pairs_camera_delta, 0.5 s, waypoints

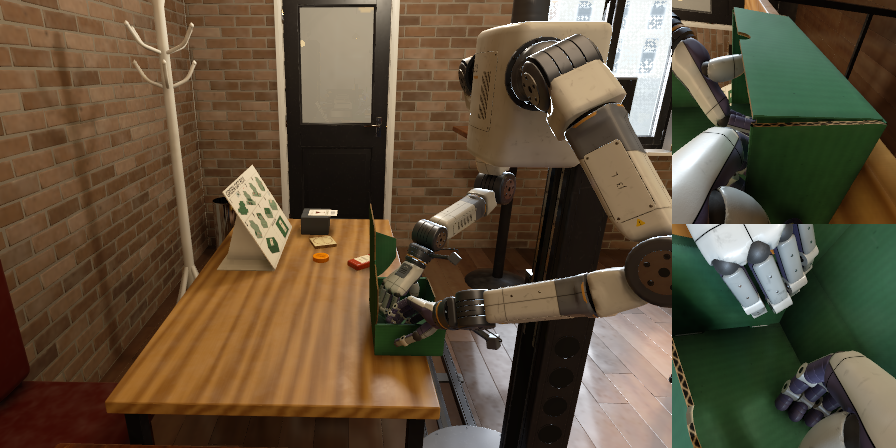R 170 238 1136, 1 95 32, -81 20 -56, 41, tips 15 19 124, 21 76 124, 4 74 124, -13 77 122, -27 80 109. L 143 259 998, -70 65 30, -3 40 -92, 17, tips 14 -33 123, 21 -67 125, 4 -65 124, -12 -62 122, -27 -64 109. Base. Camera 1413, 0 -95 -33

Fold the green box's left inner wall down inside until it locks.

R: position x=+5 y=+13 z=+11 rotation rx=+2.0 ry=+0.5 rz=-1.7 grip=+3 thumb thumb_x=+0 thumb_y=-1 thumb_z=+0 index index_x=+0 index_y=+1 index_z=+1 middle middle_x=+0 middle_y=+1 middle_z=+1 ring ring_x=+0 ring_y=-1 ring_z=+0 little little_x=+0 little_y=+0 little_z=+0 | L: position x=-3 y=+1 z=-2 rotation rx=+1.4 ry=+0.1 rz=-0.2 grip=-16 thumb thumb_x=+4 thumb_y=-24 thumb_z=-9 index index_x=-1 index_y=+15 index_z=-4 middle middle_x=+1 middle_y=+6 middle_z=-2 ring ring_x=+0 ring_y=+5 ring_z=-2 little little_x=+0 little_y=+0 little_z=+0 | base forward=+0 left=+0 turn_left=+0.0
